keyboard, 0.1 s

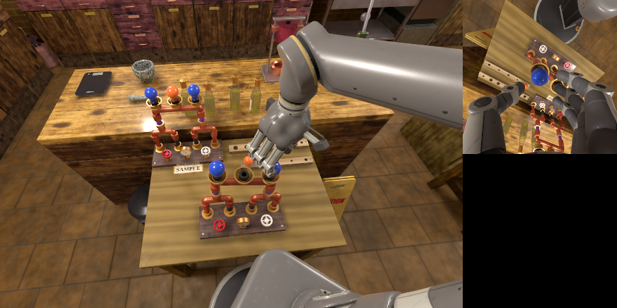R 123 471 322, 0 100 0, -82 0 -57, 59, tips 0 -42 176, 30 39 178, 0 40 178, -30 39 178. Base. Head 32 55. Camera 921, 0 82 57, 100 0 0

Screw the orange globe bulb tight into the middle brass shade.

> r3 w1 x1
